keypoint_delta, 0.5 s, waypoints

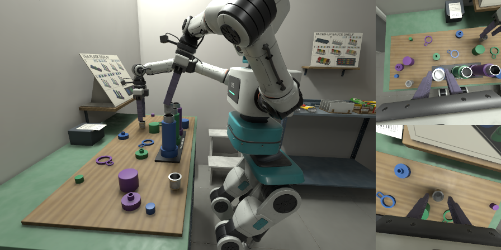R -257 313 1003, 0 100 0, -3 0 100, 62. L -72 144 682, -34 94 0, 1 0 100, 40. Base. Camera 394, 1 33 94, 100 -2 0

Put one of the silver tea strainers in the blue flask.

R500519500 L500517501499501491499501509 B500500500
